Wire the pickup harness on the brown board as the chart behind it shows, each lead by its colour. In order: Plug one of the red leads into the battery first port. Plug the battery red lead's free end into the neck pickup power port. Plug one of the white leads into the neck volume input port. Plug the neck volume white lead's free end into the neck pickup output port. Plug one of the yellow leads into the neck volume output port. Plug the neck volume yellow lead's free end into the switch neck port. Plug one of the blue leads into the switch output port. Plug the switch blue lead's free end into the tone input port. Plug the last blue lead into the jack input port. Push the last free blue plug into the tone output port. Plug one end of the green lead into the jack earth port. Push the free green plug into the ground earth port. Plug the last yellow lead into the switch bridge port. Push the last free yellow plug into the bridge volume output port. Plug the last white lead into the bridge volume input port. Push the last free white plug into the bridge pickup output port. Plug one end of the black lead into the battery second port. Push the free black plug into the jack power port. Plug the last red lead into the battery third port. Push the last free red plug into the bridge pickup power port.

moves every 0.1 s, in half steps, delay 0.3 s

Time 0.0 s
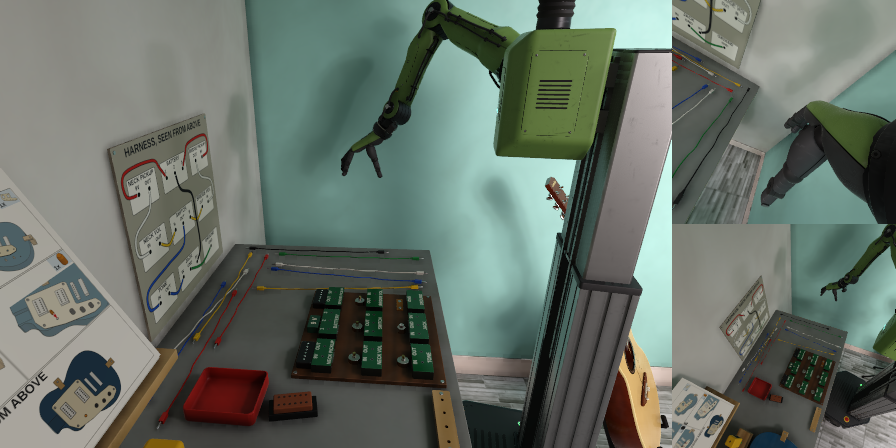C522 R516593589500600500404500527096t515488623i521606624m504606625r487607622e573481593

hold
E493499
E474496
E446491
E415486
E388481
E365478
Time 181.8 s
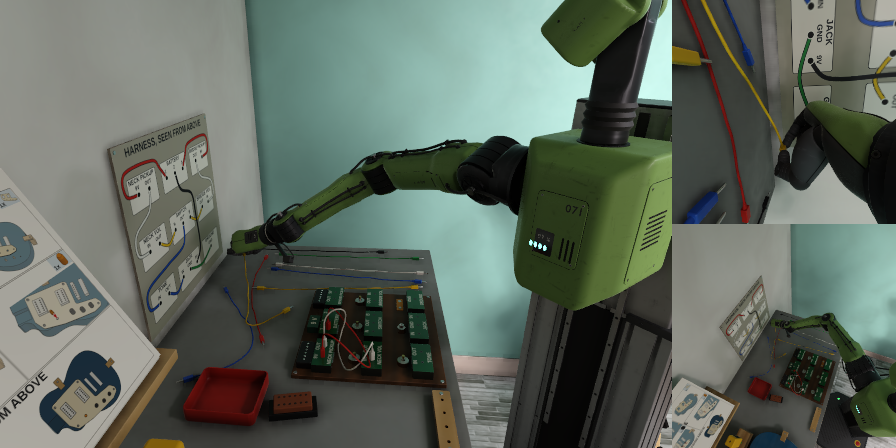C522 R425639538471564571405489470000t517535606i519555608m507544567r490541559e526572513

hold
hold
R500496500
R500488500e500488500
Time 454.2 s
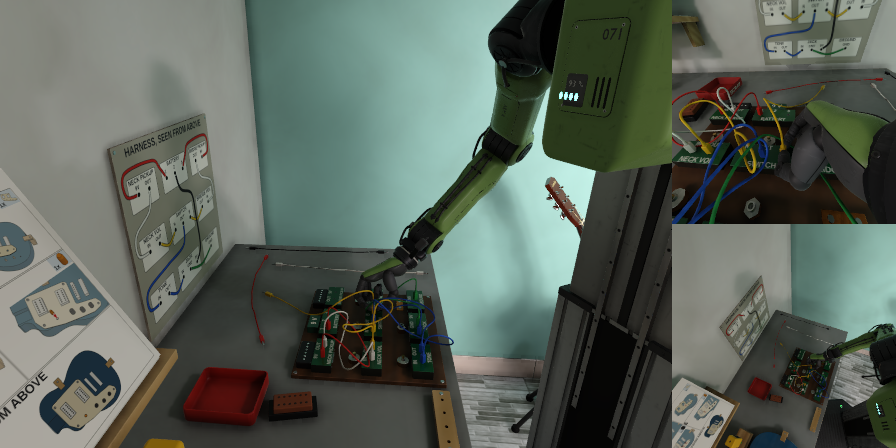C522 R516642463485581444404502528000t517535606i519554609m506545563r490543555e594550496

hold
R503502499
R502502501
hold
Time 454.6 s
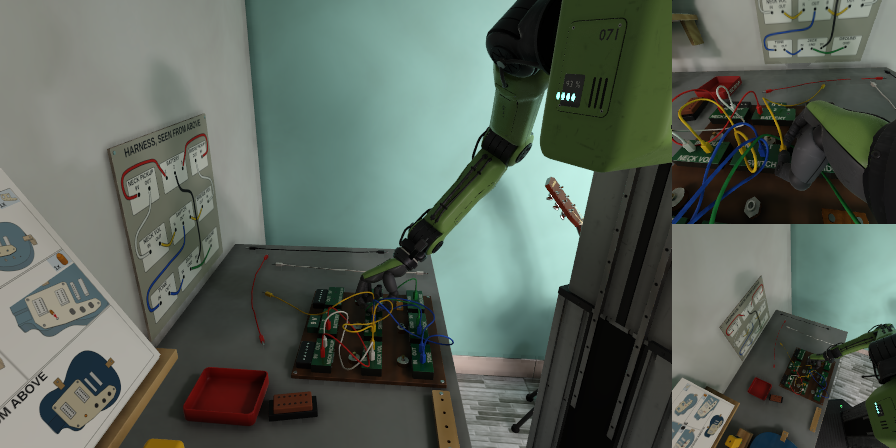C522 R517642463486581444404502528000t517535606i519554609m506545563r490543555e594550496

hold
R503506499
R504508500500502500500
R504510500
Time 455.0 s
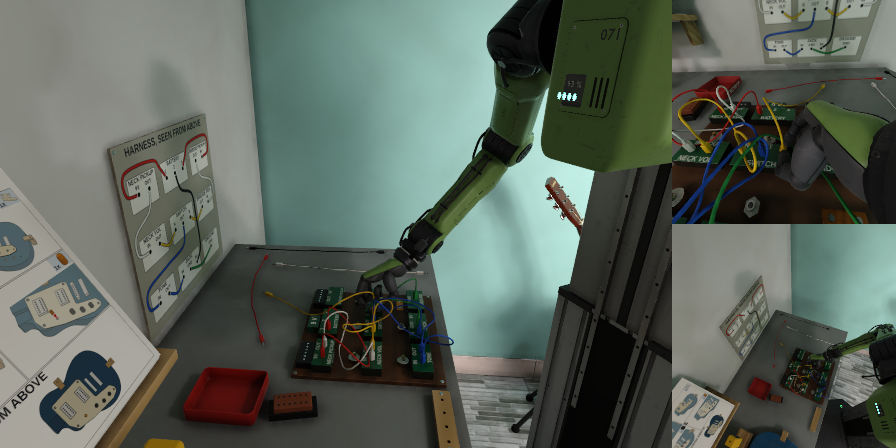C522 R517642463485581444404502528000t517535606i519554609m506545563r490543555e594550496

R504514500500504500500
R504516500
R504518502
hold
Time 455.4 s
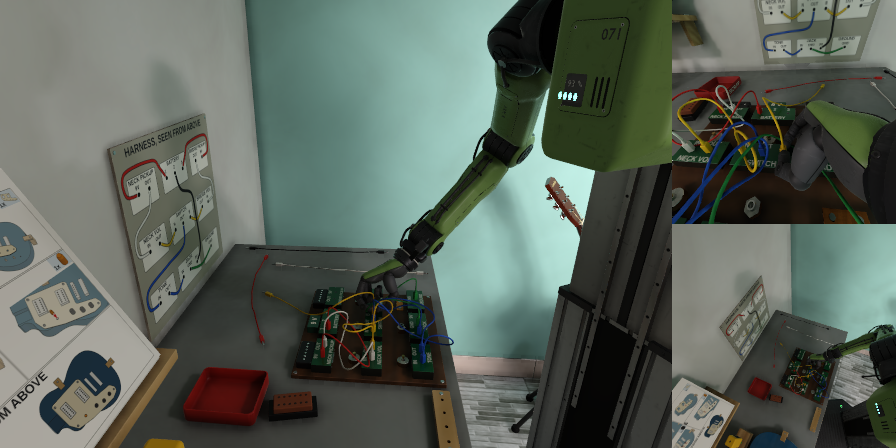C522 R517643463485581444404502528000t517535606i519554609m506545563r490543555e594550495

hold
hold
hold
R504508500t503521488i505478485r500500501
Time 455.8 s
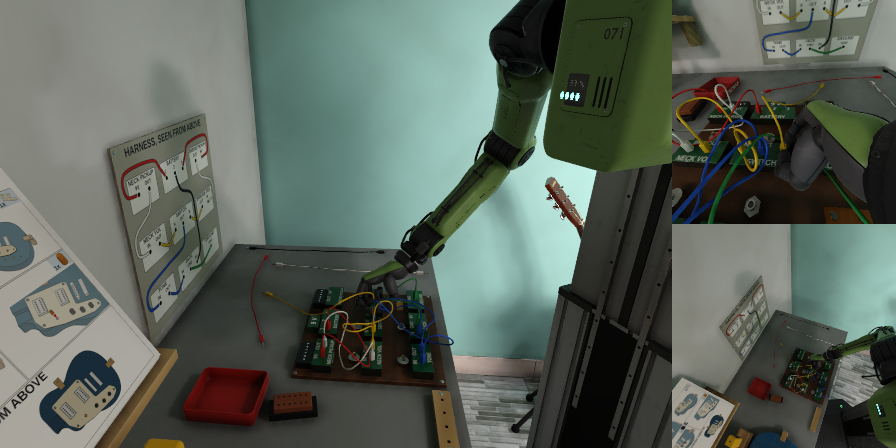C522 R517644463484581443404501529000t518535605i519555608m506545563r490543555e594552494

R503504499501500498500t502516491i503485489m500500502r500499503
Rt501505498i501498496m500500506r500497506
R503502499498500499500t500500501i499505499m500497509r500499506
R503496504t499493503i498510500m500499508r500499506
R504488511497500496500t499492503i498511500m500500505r500500505
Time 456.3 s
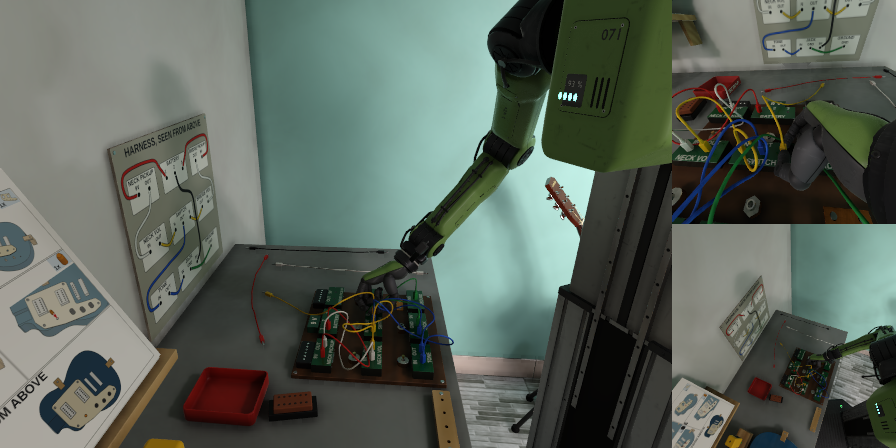C522 R517644463484581444404502529000t518535605i519555608m506545565r490541558e595551494

R505480518496498494500t500494501i499507500r500499504
R506474525497498492500t500499499i500501500
R504468533496498489500
R500462542495498487500t500501499
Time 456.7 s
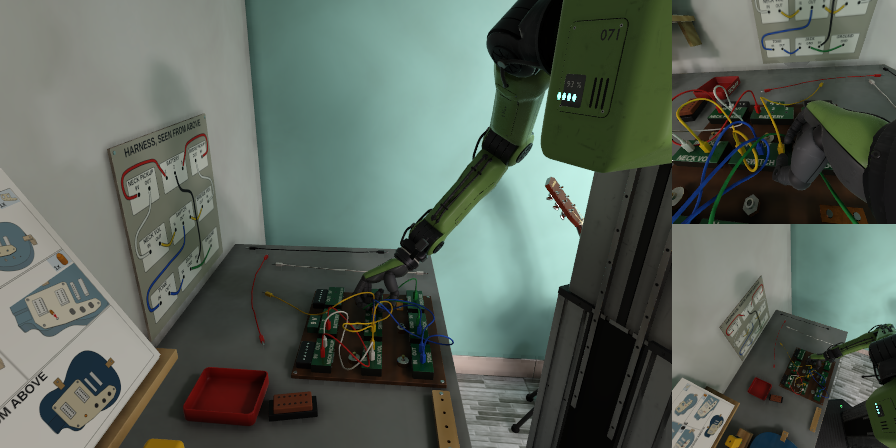C522 R517642464486580442404504529010t517529608i517565607m507543573r490541565e594550496

R492452551490496484500i500499500
R486446558487496481500
R479446554480494482500
R475446548475494484500
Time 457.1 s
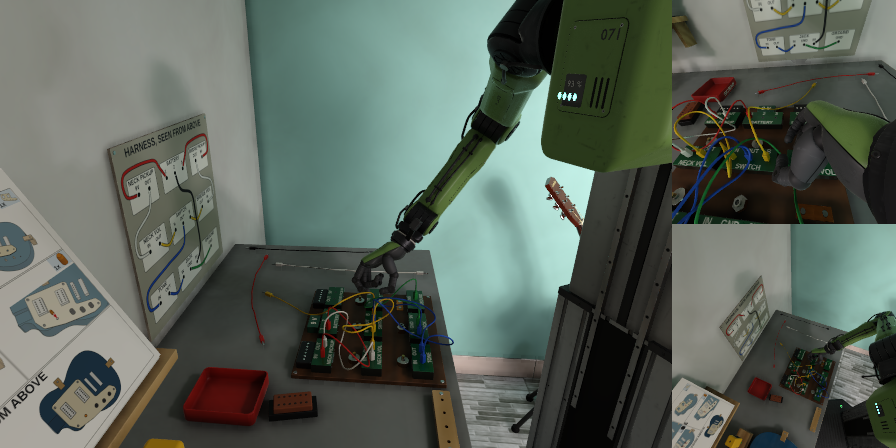C522 R518634472494579439405513527010t517529607i518565608m507544574r490540566e589539505

R476446542473494487500
R481450535473496492500
R491470520482498496500
R497490505
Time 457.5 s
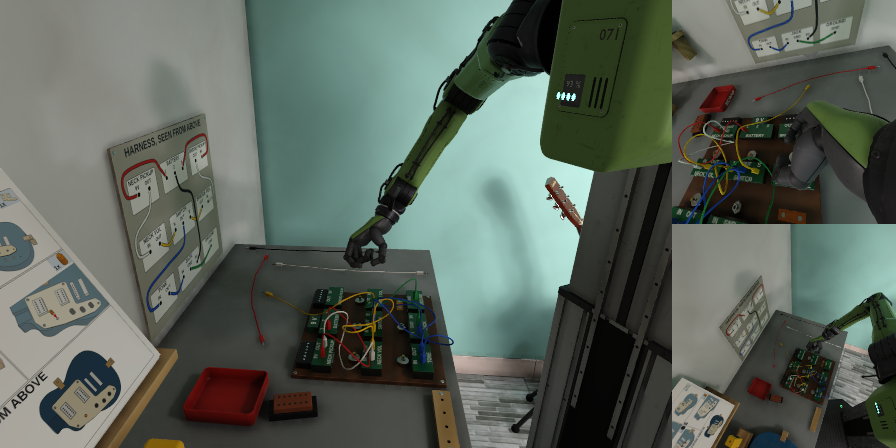C522 R514622483507568427406530519010t517529606i518565608m507544574r490540566e574523515

hold
hold
hold
hold
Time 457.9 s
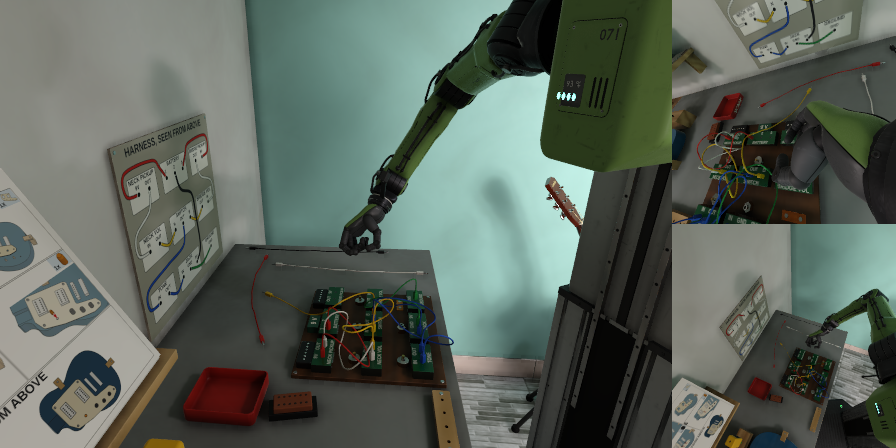C522 R512616487510560421407534514010t517529606i518565608m507544574r490540566e568520516

B500500505
B500500519
R499498497 B500500537
B500500551
B500500556
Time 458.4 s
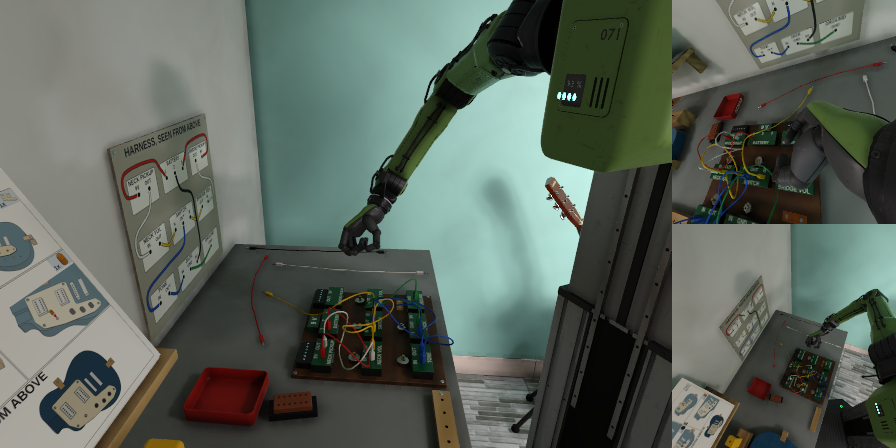C522 R510616485511560421407534512010t517529606i518565608m507544574r490540566e566520515

B500500551
B500500539
B500500521
hold
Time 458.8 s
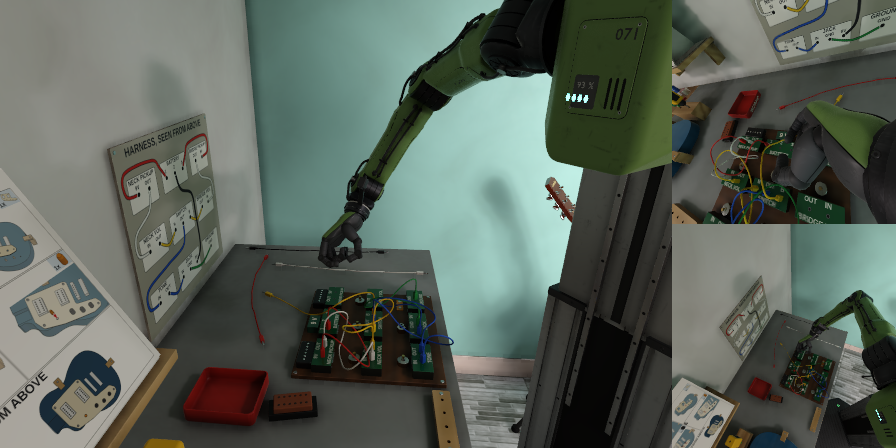C522 R499616470522560423406534499010t517529606i518565608m507544574r490540566e552520510

R502500504
hold
hold
R500500497
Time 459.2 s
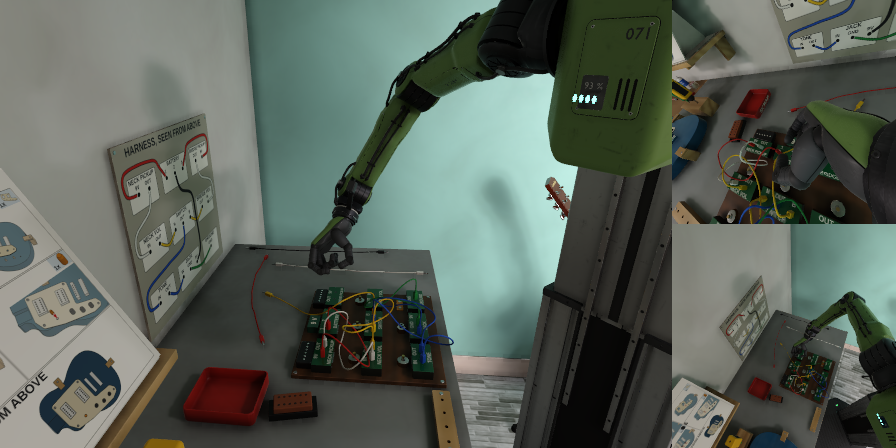C522 R495616465527560425406534494010t517529606i518565608m507544574r490540566e544520505

hold
hold
R499500502
R492500504504494508500
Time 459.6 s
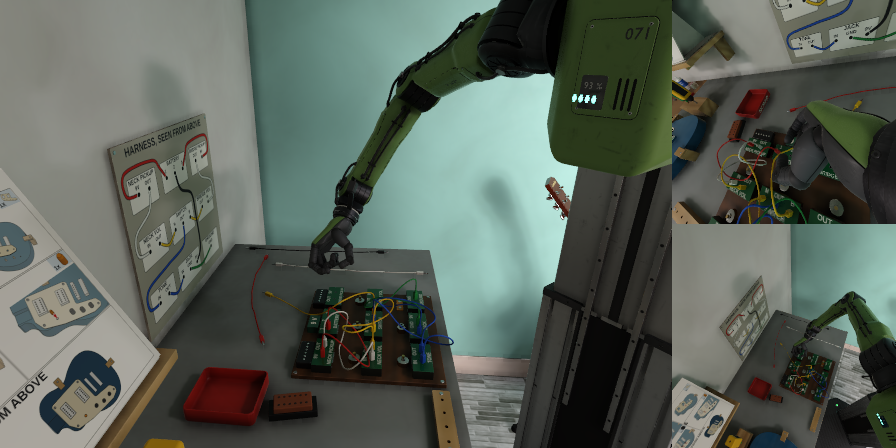C522 R496616465526560425406534494010t517529606i518565608m507544574r490540566e545520505

R486500509509488514500
R477500513513484520500
R473498515515482524500
R472498517515480527500
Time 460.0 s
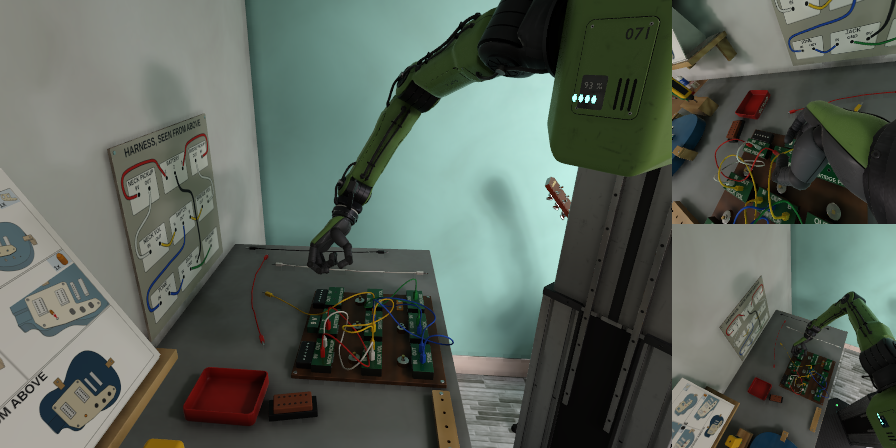C522 R494616466526563427405530492010t517529606i518565608m507544574r490540566e544520505

R472498517515480527500
R472498517516480525500
R471496515516482525500
R472496517516482525500
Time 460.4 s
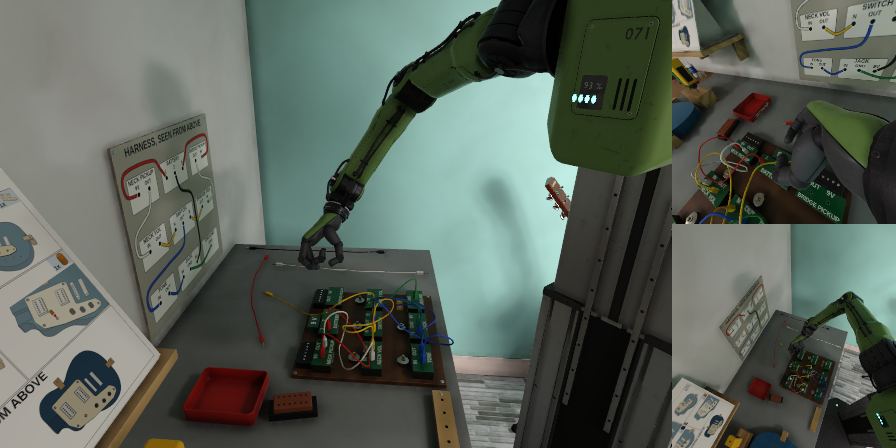C522 R489617470523575438403514480010t517529606i518565608m507544574r490540566e542520505

R472496517516482525500
R472496517517482523500
R474496518517482523500
R472496517516482525500
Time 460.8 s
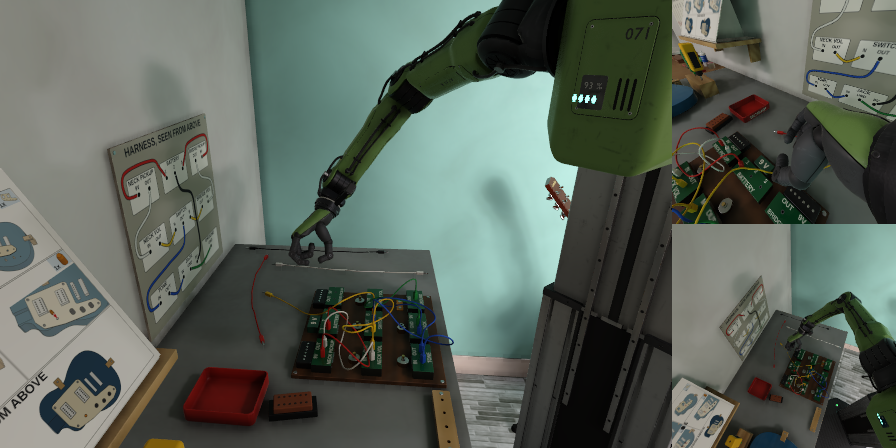C522 R481616474515587452406497465010t517529606i518565608m507544574r490540566e540520504

R472494517517482523500
R472494517517482523500
R471494518519482525500
R474494518519482525500
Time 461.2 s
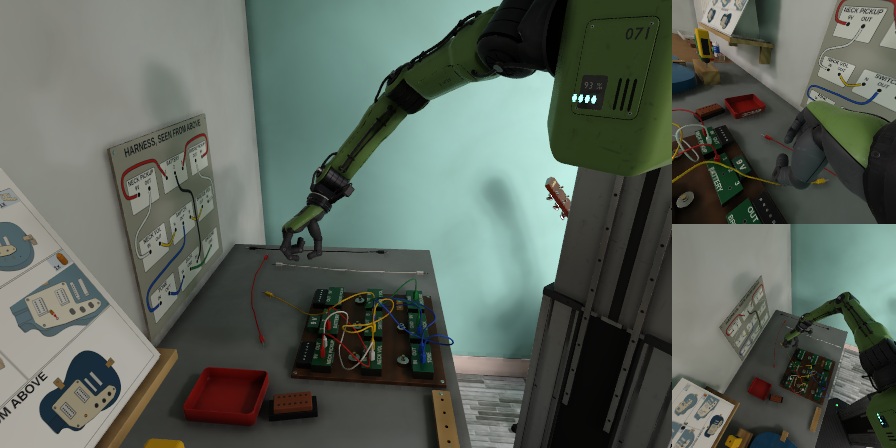C522 R475616478506593464413487453010t517529606i518565608m507544574r490540566e538520503

R473492519517482523500
R471492518519482522500
R472492517520482523500
R473492519520484523500
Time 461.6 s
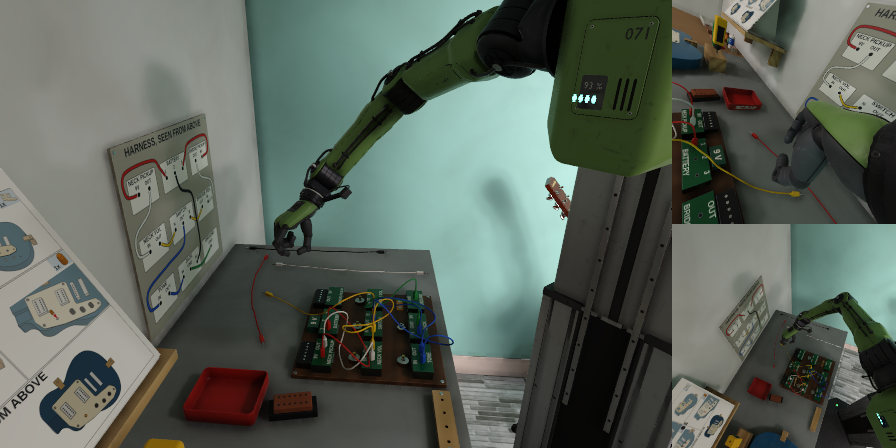C522 R469615483493597477423480439010t517529606i518565608m507544574r490540566e537520502

R473492519520484523500
R473492519520482523500
R474490521520482523500
R473490519521484521500
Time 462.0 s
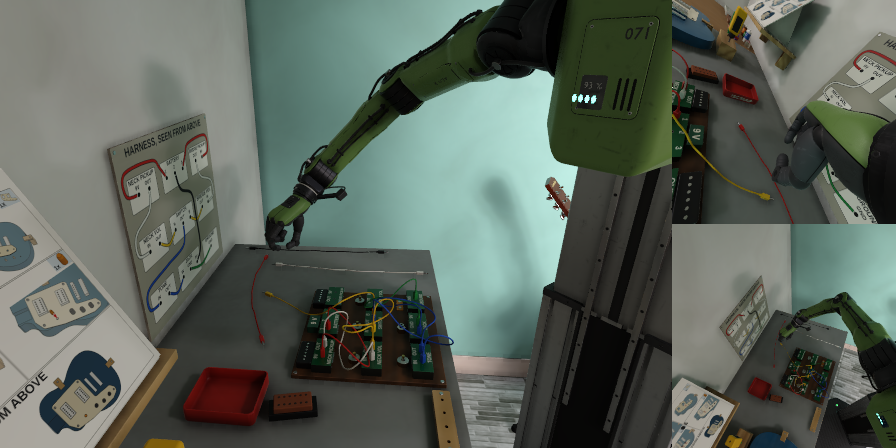C522 R462613488478597490436478426010t517529606i518565608m507544574r490540566e535520502

R473488519523486523500
R475488519521486521500
R478490516520486520500
R482492514518488516500
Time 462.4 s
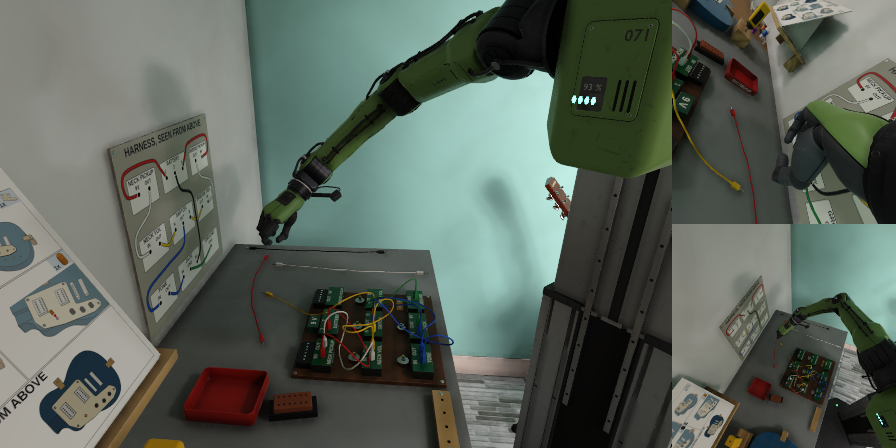C522 R455610493462593501450481415010t517529606i518565608m507544574r490540566e534521501

R486494512513490513500
R490496507
hold
R500498500502500501500
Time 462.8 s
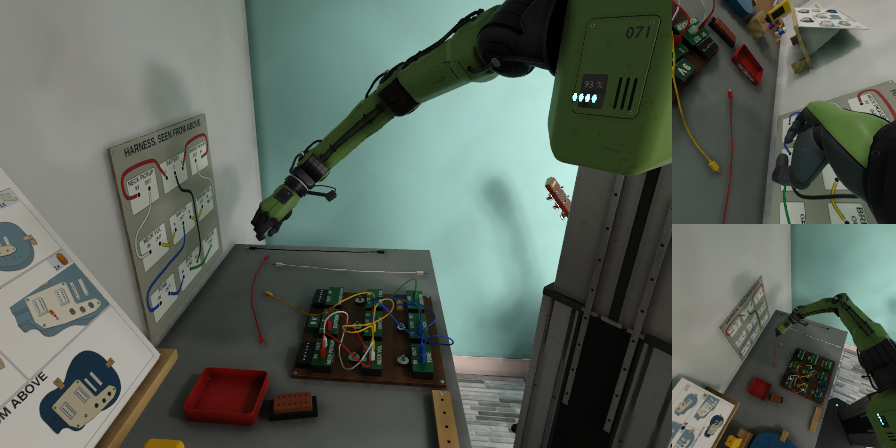C522 R450608497449586510461488409010t517529606i518565608m507544574r490540566e533521501

hold
R501500498500500500500
hold
R500510500e497510500
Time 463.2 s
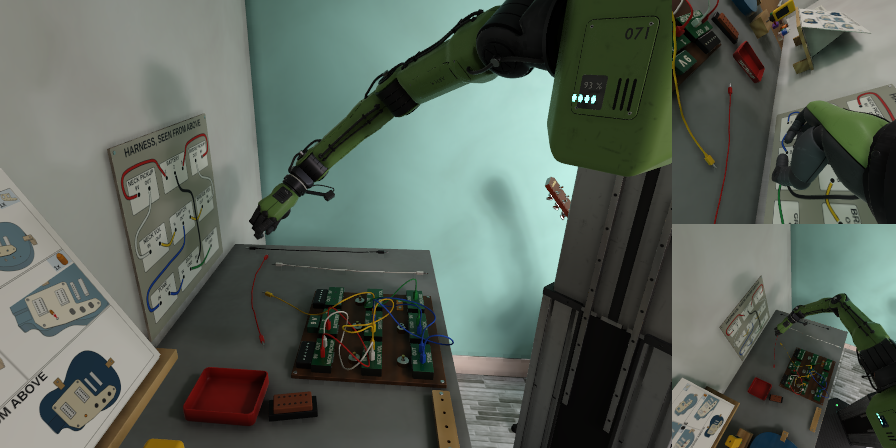C522 R449607497447584511463489408010t517529606i518565608m507544574r490540566e533521500

R500526500e497526500
R500540500e500540500
R498550499e503548500
R498554499e504550498
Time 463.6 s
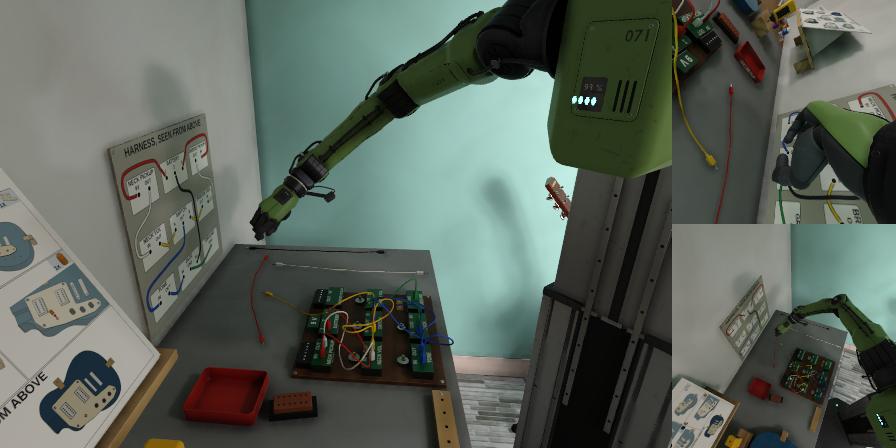C522 R449609497447584511463489408010t517529606i518565608m507544574r490540566e533522500

R497550500e503548500
R497546500e500544500
R499540502e497540500
R499528502e494530501
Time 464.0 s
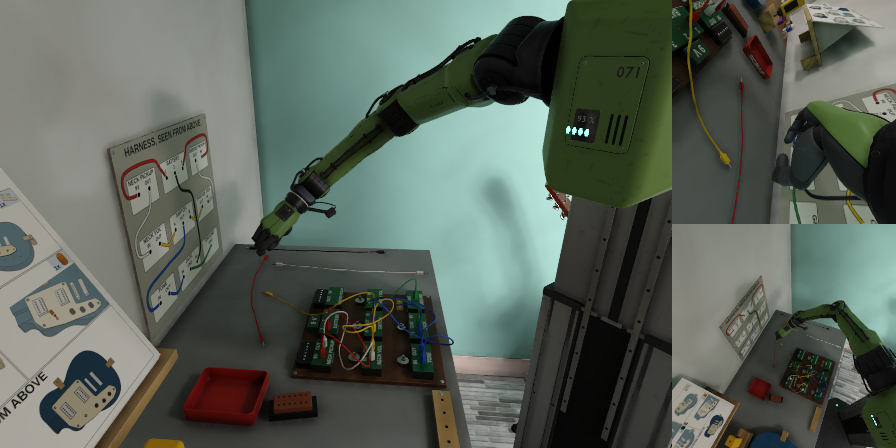C522 R449621497447584511462489408010t517529606i518565608m507544574r490540566e534535500

R497512500e496514499
hold
hold
hold
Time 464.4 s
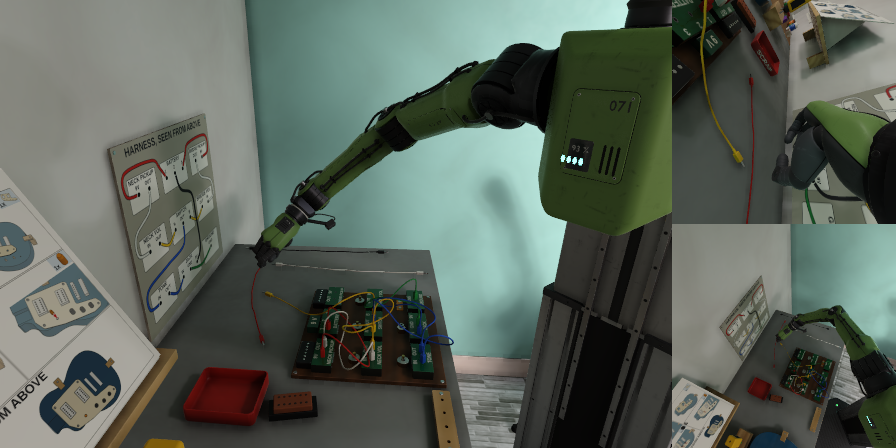C522 R449628497447584511463489408010t517529606i518565608m507544574r490540566e533541500

hold
R500514507504502508500t500499500i500501500
R498530516507506518500
R497544513509508522500
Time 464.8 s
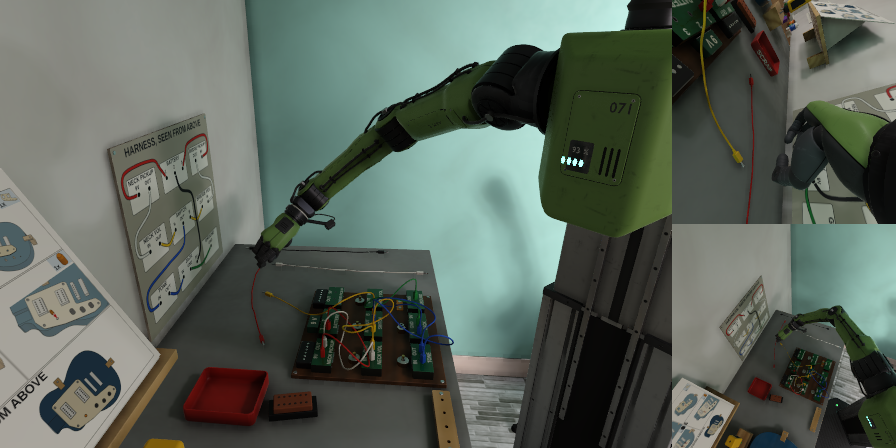C522 R449627497447584511463489408010t517529606i518565608m507544574r490540566e533541500

R500554507509510522500
R501556498508510519500
R501552488509508514500
R503548487509506512500
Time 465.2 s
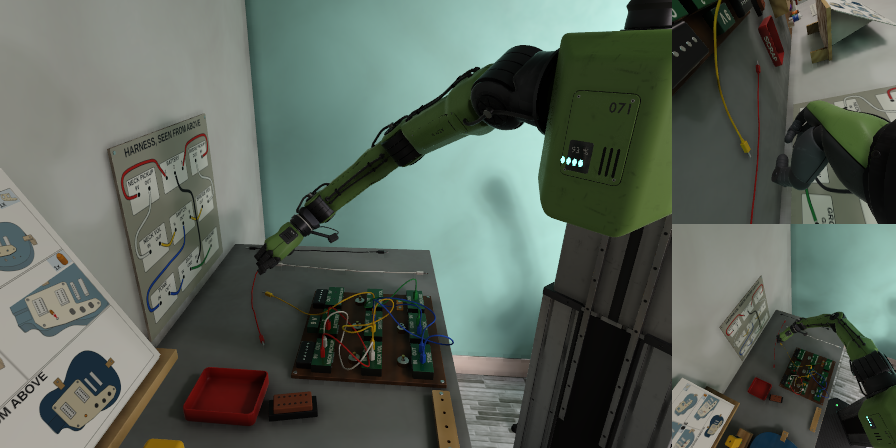C522 R448634500438576517460488409011t517528606i518566608m507544574r490540566e537550498

R503544490507504510500
R500534493507504510500
R500526497506502509500
R501518498502502507500
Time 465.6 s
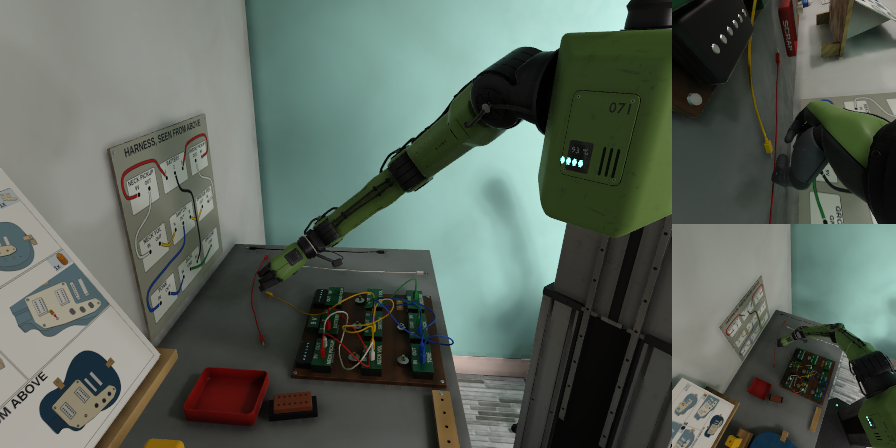C522 R449645498431568525457489411011t517528606i518566608m507544574r490540566e540563491

R501514498502502504500
hold
hold
Rt503499501
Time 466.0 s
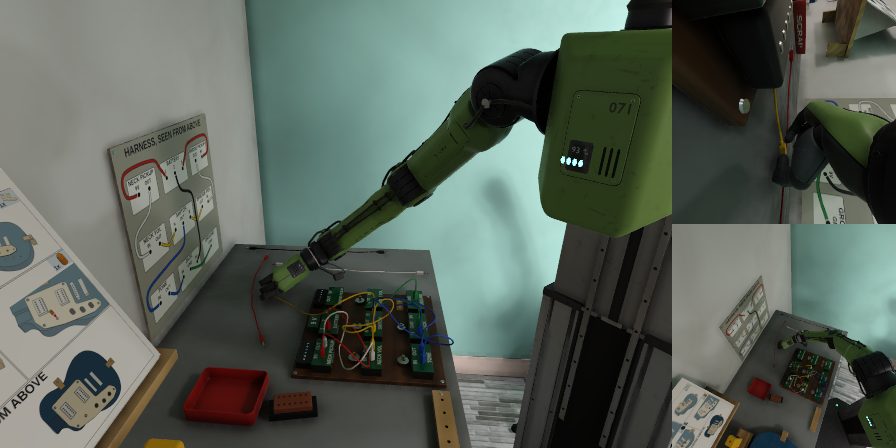C522 R448650498427562529456490411011t515529606i518566608m507544574r490540566e539571484

Rt504499501
R500504500499500502500t505499501
R499502502
Rt504503501i500496500
Rt502504501i500495500
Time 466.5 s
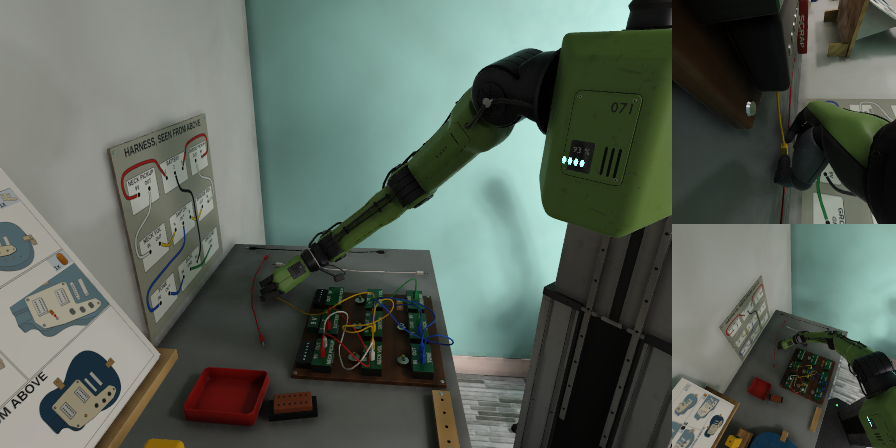C522 R448651498427562529456490411010t515529606i518566608m507544574r490540566e539571484

Ri501495500
Ri501495500
Rt502502501i500495500
R500502497t502502500i500495500
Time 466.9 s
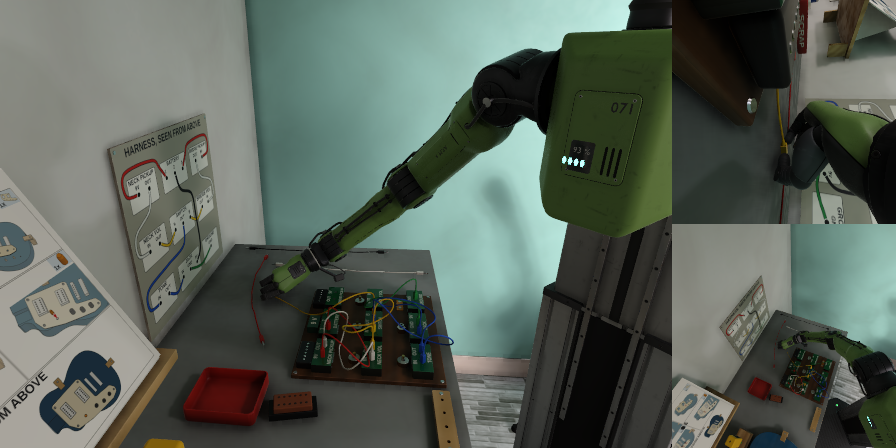C522 R448650498427562529456490411006t515531606i518562608m507544574r490540566e539571484

Rt502503500i500495500
Rt502503500i501495500
Rt501500501i500497500
Rt502501499i501498498r500500499
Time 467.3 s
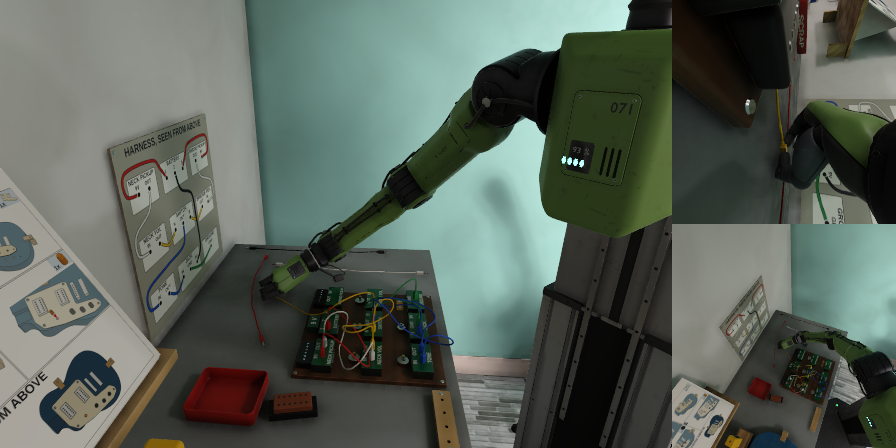C522 R448650498427562529456489411001t516534606i518557608m507544574r490540566e538571484

Rt502504498i501495497m500500497r500500497
Rt502506497i501494496
Rm500500497r500500497
Rt502507497i501493497m500500497r500500497
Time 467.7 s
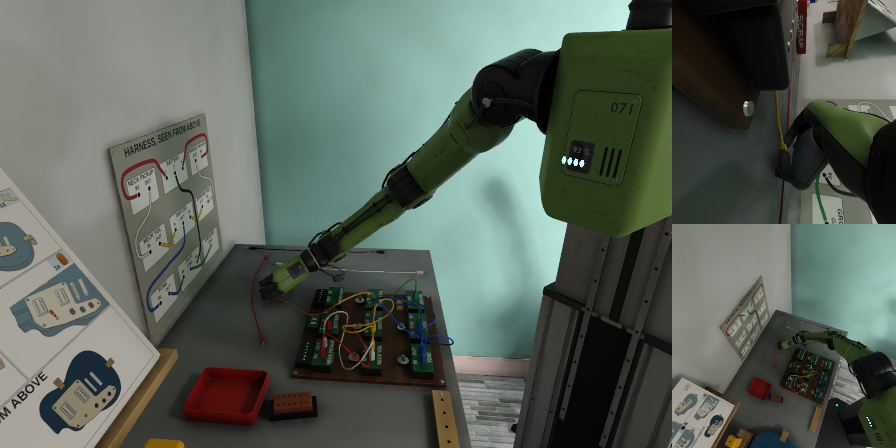C522 R448650497427561529456489411000t516534606i519556608m507544574r490540566e538571484

Rm500500497r500500497
R503500502500500497500m500500497r500500497
R503498502
R500496503500500497500m500500497r500501497
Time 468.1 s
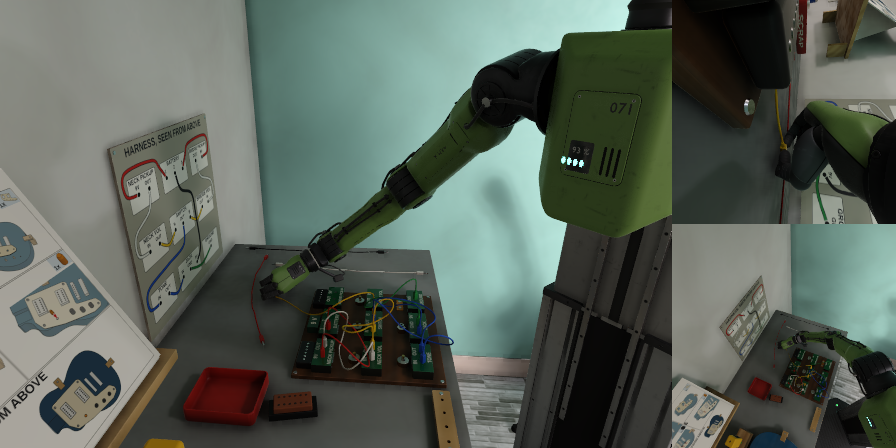C522 R448650497427562529456489411000t516535606i519555608m507544569r490540562e538571484

R500494500t502505498i501495498m500500497
R501494498498500499500t501503499i500497499
Rm500501499r500502500
R500496500m500501501
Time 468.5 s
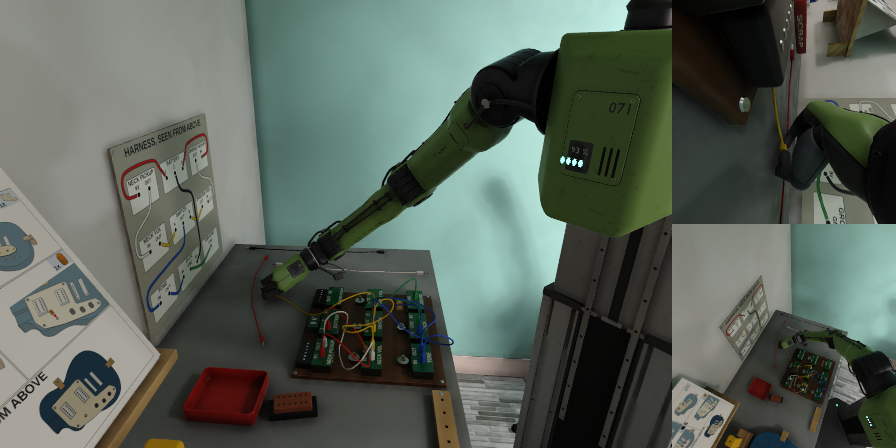C522 R448650498428563528456490411000t517535606i519555608m507544565r490541558e539570485

R500494500498500499500i501497498r500501501
R500488500498498496500
R500482500498498493500
R500474500497498490500
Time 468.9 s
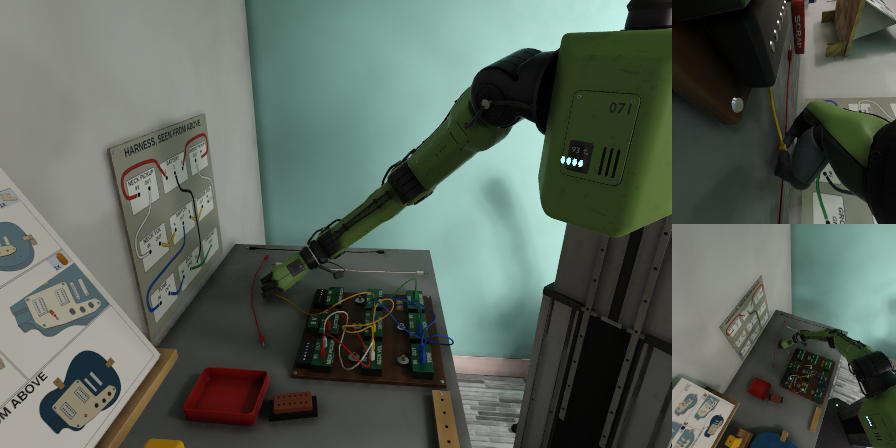C522 R448649498428564528456489411000t517535606i519555608m507545565r490543558e539570486

R500466500494498488500
R500462500493496487500
R501464498494496488500
R500478497496498492500
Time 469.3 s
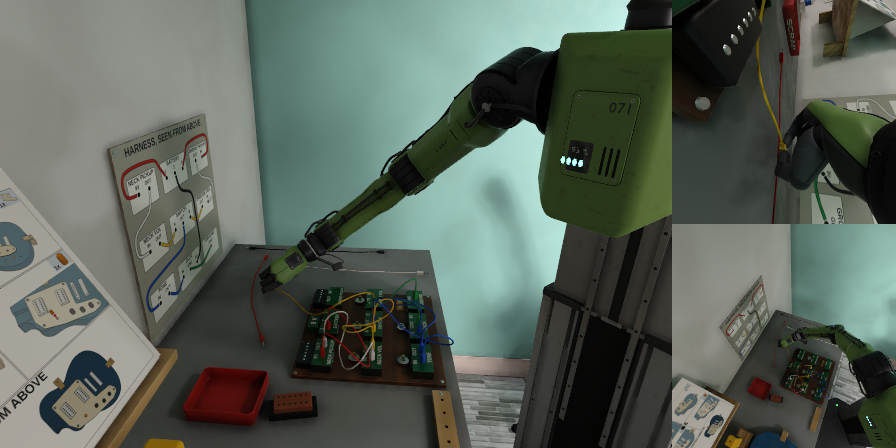C522 R448645498432569525457490410000t517535606i519555608m507545565r490543558e540565490

hold
hold
hold
hold
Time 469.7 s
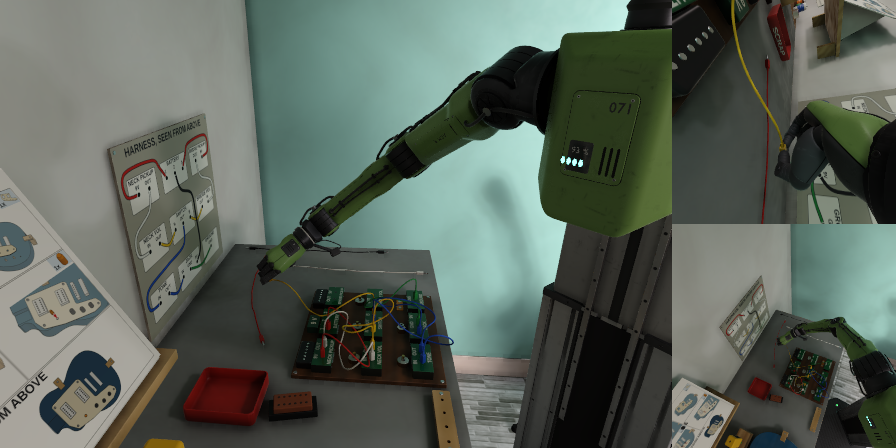C522 R448639497437574521457490410000t517535606i519555608m507545565r490543558e539556496

hold
R500492500e500490500
R500478500e500476500
R501462498e499462502
R503452500e499450504
R503444500e498444506
R503446500e496446505
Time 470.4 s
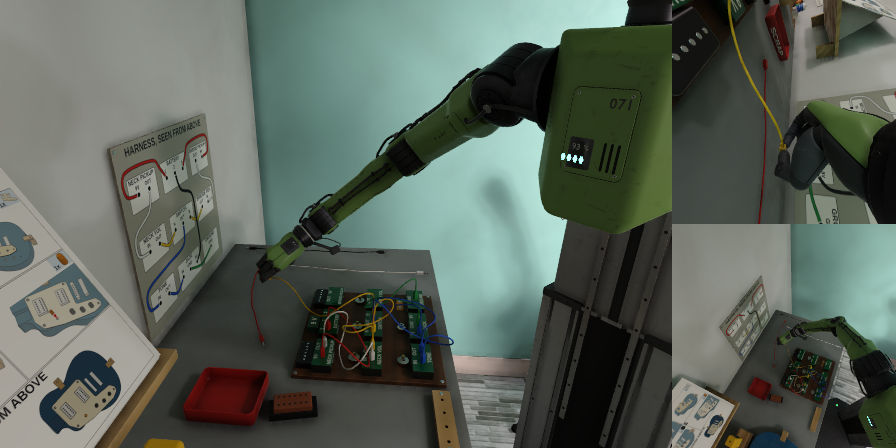C522 R448636498437574521457490410000t517535606i519555608m507545565r490543558e539552496

R501452498e499452502
R502456497e500456500
R502454497e500456500
R503452500e499454502
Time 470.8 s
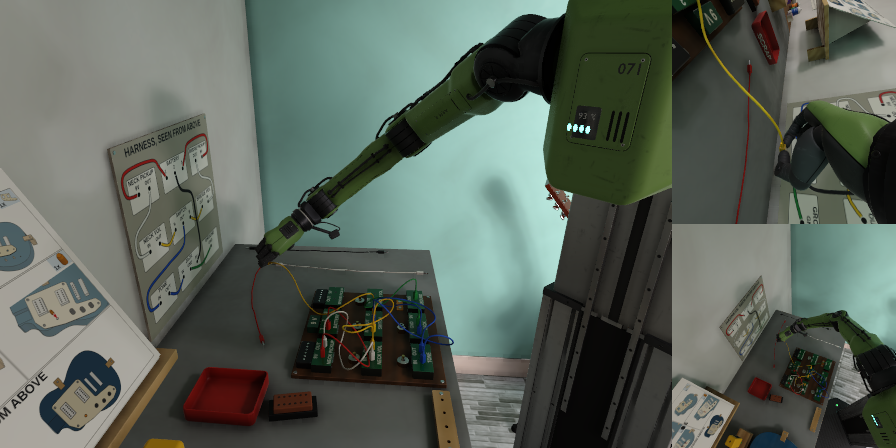C522 R448625498437575521458490410000t517535606i519555608m507545565r490543558e538540496

R503456500e500458500
R503468500e504468495
R501484498
hold
